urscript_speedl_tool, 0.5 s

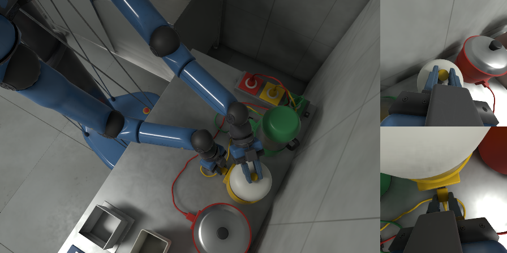R 78 1130 224, 32 92 -23, -56 -1 -83, 25. L 175 964 163, 28 60 -75, -94 1 -34, 27. Base. Camera 1174, -3 94 33, 100 4 0

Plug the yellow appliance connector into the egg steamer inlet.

speedl(in_tool([-0.020, 0.001, -0.006, -0.01, -0.07, -0.01]), a=5) # right
rq_move(227) # right
speedl(in_tool([0.042, -0.015, -0.014, 0.03, 0.09, 0.02]), a=5) # left
rq_move(229) # left
set_base([0.001, 0.000, 0.001])
